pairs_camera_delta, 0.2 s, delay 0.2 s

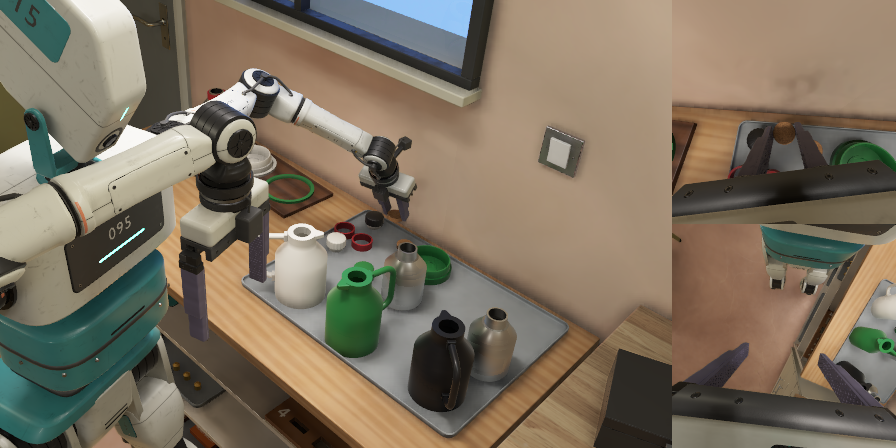R -145 104 1003, -5 81 58, 47 -49 73, 128. L 151 -31 1846, 21 49 85, 85 34 -41, 40. Base. Camera 1107, 5 -81 -58

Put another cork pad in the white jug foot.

R: position x=+0 y=+0 z=+0 | L: position x=-69 y=-46 z=+32 rotation rx=+0.4 ry=-7.2 rz=-4.8 grip=-6 | base forward=+0 left=+0 turn_left=+0.0
